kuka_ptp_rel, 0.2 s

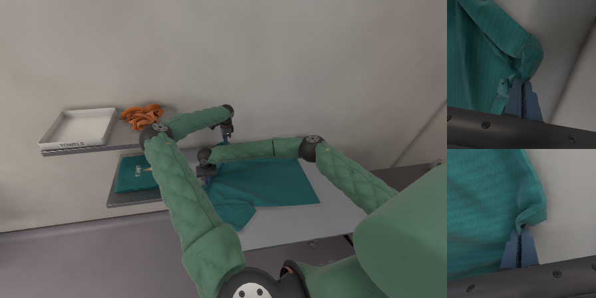R joints 83 -6 -106 69 -92 73 -106, 759 310 29, 0 0 -100, -4 100 0, 4. L joints 97 28 -114 73 102 -72 -46, 960 187 155, 1 0 -100, 100 5 1, 3. Torso joints 740. Base. Camera 9 311 966, 73 -9 -67, -11 -99 2

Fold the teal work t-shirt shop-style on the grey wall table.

R: PTP_REL {A1 0.25, A2 1.44, A3 -0.24, A4 2.56, A5 -0.40, A6 -0.25, A7 1.17}
R: GRIP(5.4)
L: PTP_REL {A1 0.13, A2 -0.28, A3 -0.11, A4 1.12, A5 -0.21, A6 0.26, A7 1.38}
L: GRIP(0.0)
SET_base({forward 6.5, left 10.7, turn_left -0.02})
